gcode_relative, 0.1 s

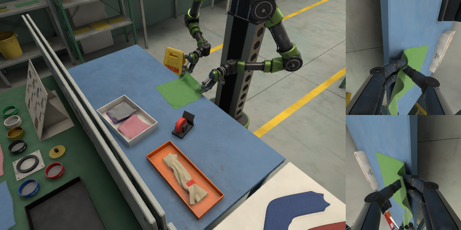R 332 -95 43, 72 13 -68, -69 2 -73, 0, tips 0 -9 146, 12 5 147, -12 3 147. L 352 113 44, 72 -15 -68, 68 0 73, 0, tips 0 5 146, 12 -3 147, -12 -4 147. Base. Camera 1140 888 944, -40 -57 -72, -80 60 -3

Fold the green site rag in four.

T1 G91 G1 X5.3 Y-0.7 Z4.1 A0.1 B2.6 C-0.2 S0.0
T2 G91 G1 X5.8 Y-0.4 Z4.1 A0.0 B2.5 C0.1 S0.0
